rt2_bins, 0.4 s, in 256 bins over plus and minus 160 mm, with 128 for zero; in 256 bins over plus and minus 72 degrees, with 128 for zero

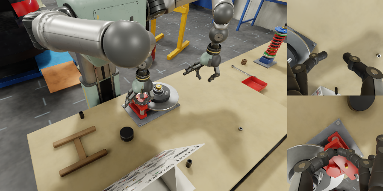R 249 24 126, 1 -1 -100, -64 -77 0, 3, tips 0 -10 142, 23 85 142, 0 11 145, -23 78 145. L 378 343 193, 0 2 -100, 92 40 0, 31, tips 0 25 145, 23 -102 129, 0 -23 147, -23 -103 129. Base. Camera 686 -372 707, -54 50 -67, 67 74 1

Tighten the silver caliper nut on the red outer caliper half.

0 130 126 130 128 128 128 255 128 118 133 128 134 124 128 141 136 128 136 123 128 128 128 128 128 128 192 128 128 128 128 128 128 128 128 128 128 128 128 128 128 128
